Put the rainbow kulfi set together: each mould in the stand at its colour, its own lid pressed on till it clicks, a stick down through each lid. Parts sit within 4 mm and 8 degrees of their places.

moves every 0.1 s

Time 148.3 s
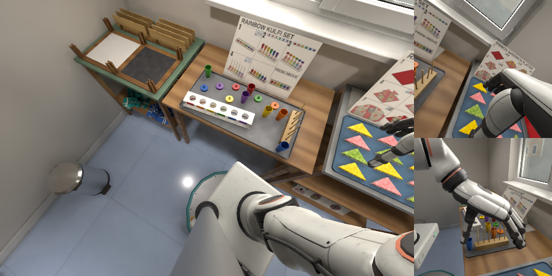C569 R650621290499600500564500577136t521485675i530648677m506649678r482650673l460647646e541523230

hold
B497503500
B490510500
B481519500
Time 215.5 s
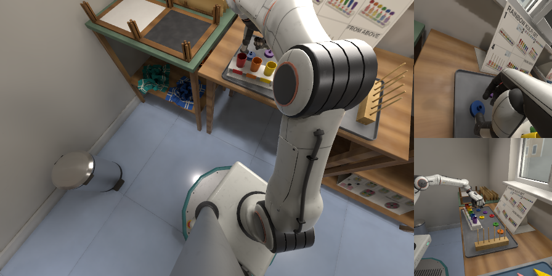C569 R552630412500600500589500546023t522535663i523598662m509562603r486557591l470556582e540547291

R501501499
R501505498
R501509498i500501500
R501510499
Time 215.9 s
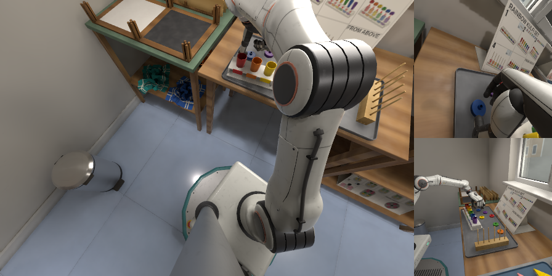C569 R552633412500600500589500546033t522529661i522604663m509562605r486557594l470556585e540547291

R501510499
R500508498
R500504498
R500501499
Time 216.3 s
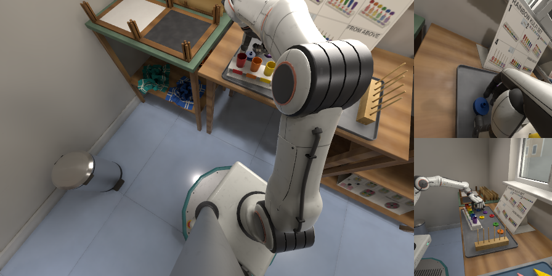C569 R552636411500600500589500546033t522529661i522604663m509562605r486557594l470556585e540547292

hold
Rt500499500
hold
Rt501503494i501497494
R500501499t502509494i502492494
R500503499t501505499i500500501
R500503499t500506500i500495500m500500498r500500498l501500498
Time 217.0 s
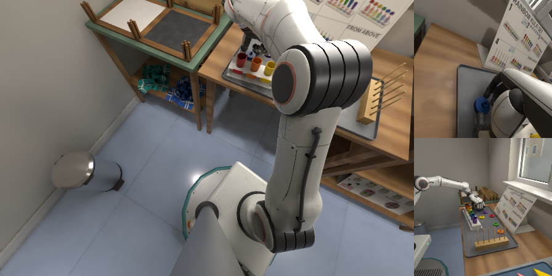C569 R552637412500600500589500546024t523535656i523600658m509562605r486557594l470556585e540548292

R500503499t501512494i502487493m500499495r500500496l501500496
R500504499t502516491i504482490r500500496
R500499498t502515493i503484492m500500495r500500496l501501496
R501482498499499500500t503519494i503482494m500500495r500500496l501501496
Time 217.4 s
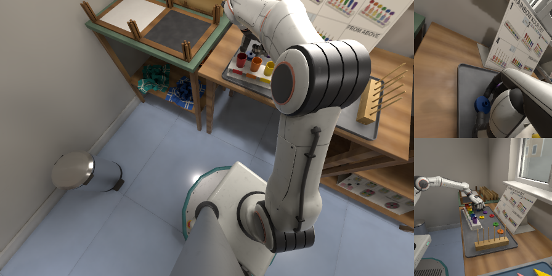C569 R552638412500600500589500546022t523536654i524597655m509561600r486557589l470556580e539548293

R503464497499497501500i502483494m500500496r500500496
R507454493499496502500m501500496r499501496l500501497
R511455487498494502500m501500496r499501496l500501497
R516460481498493502500t501519493i503484494m500500496r500501496l500501497
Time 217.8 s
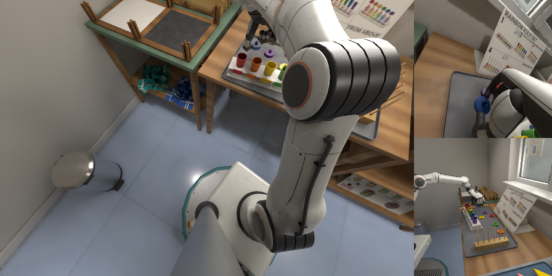C569 R555622409498600498586503551022t524536655i524596656m509561594r486557584l470558576e542543286

R522465475498492503500t501518493m500501496r500501497l500501497
R528472468497491504500
R531479465497491504500i502485494m500502498r499502498l500501498
R533486462497491503500t502517494
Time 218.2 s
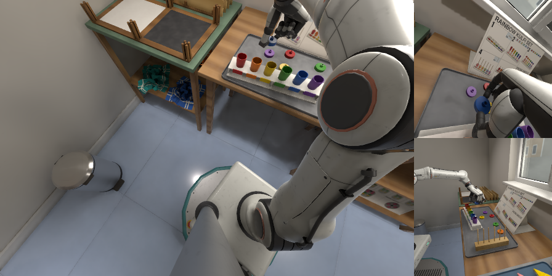C569 R566610396494600494578509562022t524536655i524597656m509563590r486558581l469559573e548534272

R535491459497491503500r499502499
R536496458497491503500m500501499r500502499
R537498458497491503500
R537501458497492503500
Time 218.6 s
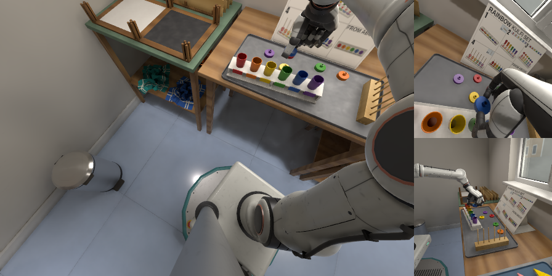C569 R582605375490599489567515572023t524536655i524597656m509564589r486561579l469559572e552526254

R533503462498493502500
R528507468498495502500
R520509477498496501500
R511506487
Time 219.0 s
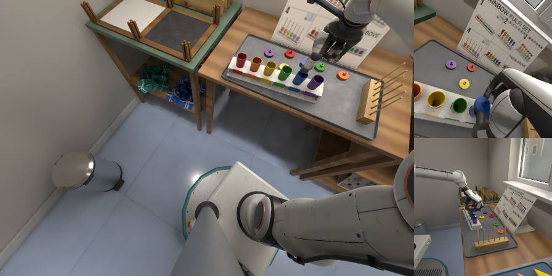C569 R593608362488598485560519578023t524536655i524597656m509564589r486561579l469559572e553525245

hold
hold
hold
R501504499501500501500
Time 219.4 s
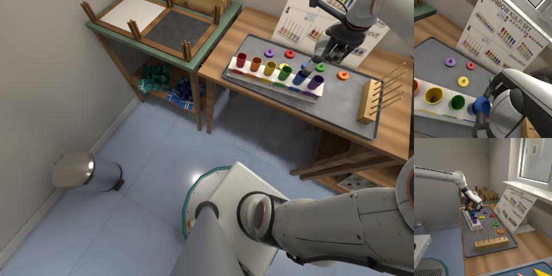C569 R594609361488598485560519578023t524536655i524597656m509564589r486561579l469559572e553525245

R502509498502501502500
R502510498
R500508499
R500507499
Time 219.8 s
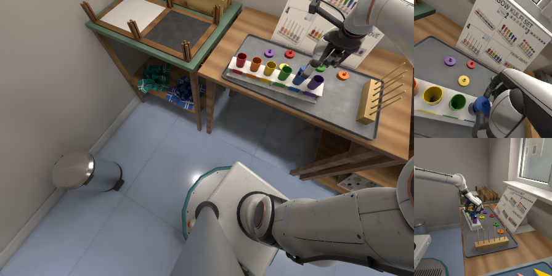C569 R595613361487598486560519578023t524536655i524597656m509564589r486561579l469559572e553525245

R500505498
R499502497
R498500496501499499500
R498501496504499498500
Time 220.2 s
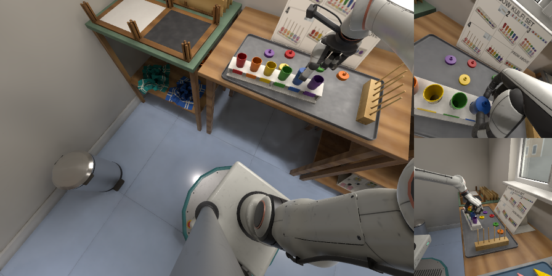C569 R594614360487598487560518578023t524536655i524597656m509564589r486561579l469559572e553525244

R498502497506500496500
R498503498507500495500
R499504498508500494500
R500505498507501495500
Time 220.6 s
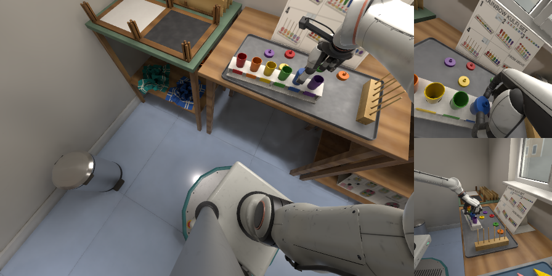C569 R594616360493600495560508579023t524536655i524597656m509564589r486561579l469559572e550524238

R500506498505500496500
R500509499503500498500
R500509499
R500508499500500500500
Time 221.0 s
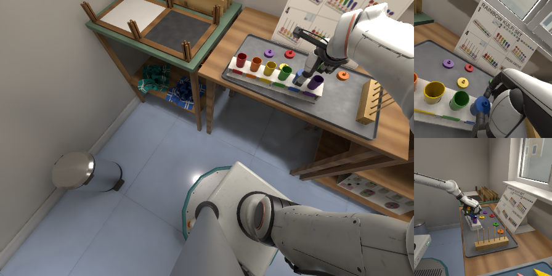C569 R594617361498600503561499579024t524535654i524597656m509564589r486561579l469559572e549524235

Rt501519494i503484495
hold
Ri503483494
Rt501515496i502487496
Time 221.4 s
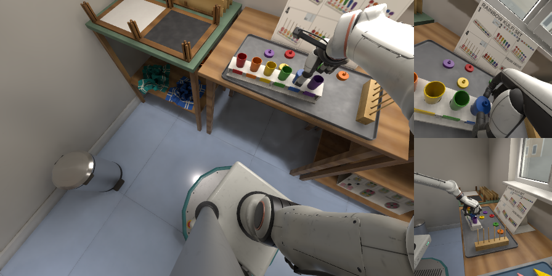C569 R594617361498600503561499579024t523536654i524597656m509564589r486561579l469559572e549524235

R500503499t500505499i500495499
R500500499t500499500i499500500
R501500499t500499500i500501500
R501499499t500498500i500502500
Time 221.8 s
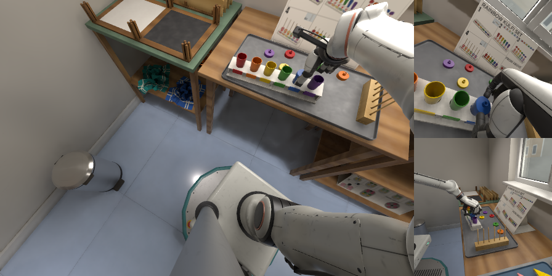C569 R594617360498600502561499579026t523534654i524598656m509564589r486561579l469559572e549524235

R500495499t500498501i500502500
R500490499t499495507i499505506m500499503r500499502l500499502
R500485501500501500500t497496506i498505507m500499508
R500484502500502500500t498498503m500499508r500497508l500499506
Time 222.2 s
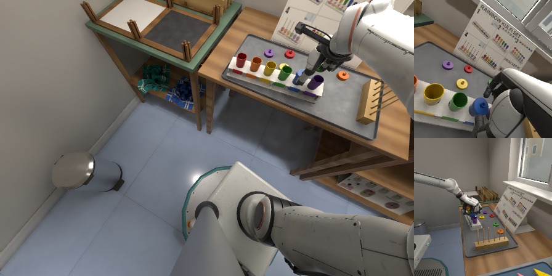C569 R594613361498600502561499579033t522529660i523604662m509563592r486560581l469558573e549524234

R499487507500505500500t499500501i499501501m500500509r500498506l502496506
R498489512500509500500t500500501m500499508l501498508
R497493518499511500500m500499507r500500503
R496495523499513499500t501499500r500500503l500501504
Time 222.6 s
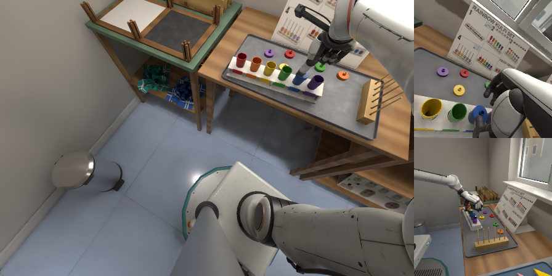C569 R593609366498600502570500571033t521529661i522604663m509562604r486558588l469556582e550524239

R495499527499515499500r500500503l501500502
R495501528500516500500r500500503
R495505527500517500500r500500503l501499501
R496508524499517499500
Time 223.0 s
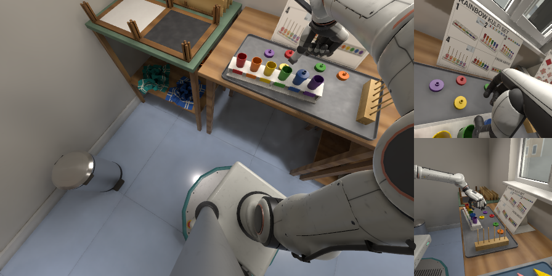C569 R591609377499600502585500552034t522528661i522605663m509562605r486558592l470556584e552526254

R496513522499517499500r500499502
R497516518500517500500
R498519514500516500500
R498522511500516500500
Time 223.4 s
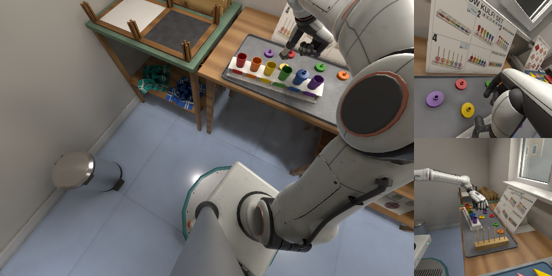C569 R589619389500600501596500528034t522528661i522605663m509562605r486557594l470555585e551535273

R499523507499514500500
R500521504499513500500
R500518501500511500500
R499514500500508499500
